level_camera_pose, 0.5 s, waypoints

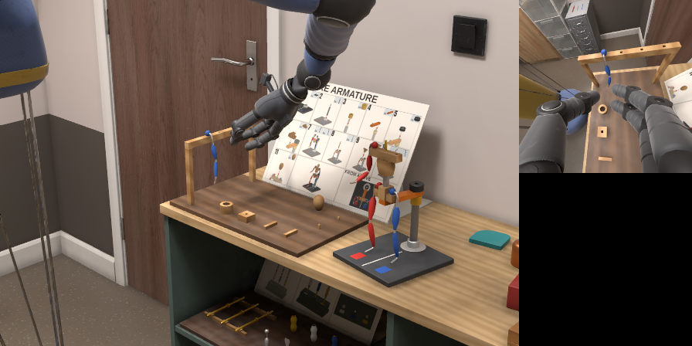R -46 631 1904, -61 70 38, 70 24 68, 19, tips 0 -21 176, 15 20 178, -15 20 178. Base. Camera 825, 0 35 94, 100 1 0
R489658726439570538570524568019t500500500i500500500m500500500 B500500500

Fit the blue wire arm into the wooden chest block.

R481662735435564540571534562019
